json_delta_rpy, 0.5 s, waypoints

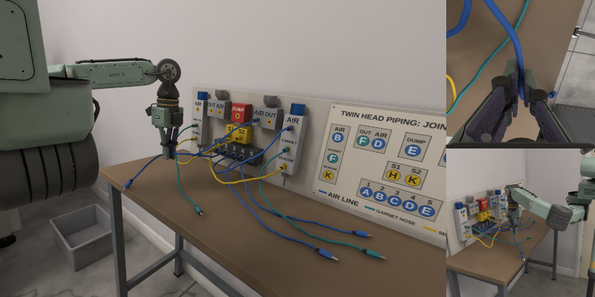R 565 174 124, 0 -1 -100, -99 -16 0, 4. Base. Camera 166 -353 353, 76 58 -29, 63 -77 8

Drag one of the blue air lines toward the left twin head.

{"arm": {"position": {"x": 9.5, "y": 30.8, "z": -68.7}, "rotation": {"roll": 0.3, "pitch": -0.2, "yaw": -3.1}, "grip": 0.00}}
